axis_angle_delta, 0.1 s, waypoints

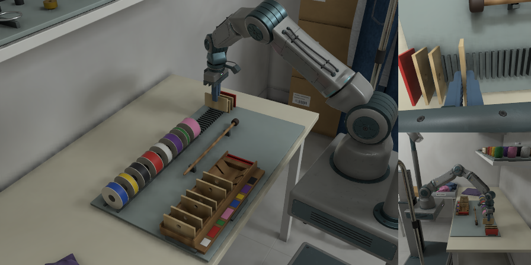R 658 -132 101, 0 0 -100, -10 99 0, 5. Base. Camera -146 1001 897, 51 -65 -57, -79 -61 -2

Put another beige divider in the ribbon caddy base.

position: -6.1 7.9 1.0; rotation: -0.33 0.82 0.47 0.4; gripper: 0.0
base: 0.0 0.0 0.0
